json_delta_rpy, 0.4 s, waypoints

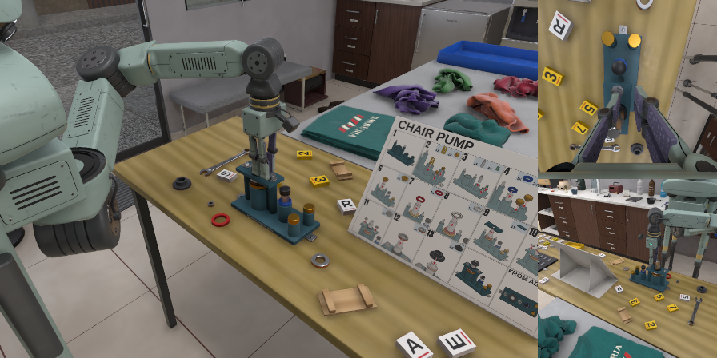R 618 -47 151, -1 0 -100, -100 -7 1, 22. Base. Camera 107 -588 598, 58 61 -54, 71 -70 -2

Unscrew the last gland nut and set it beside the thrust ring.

{"arm": {"position": {"x": 17.7, "y": -2.2, "z": -13.9}, "rotation": {"roll": -0.3, "pitch": -0.5, "yaw": 0.3}}, "base": {"forward": 0.1, "left": 0.1, "turn_left": 0.0}}
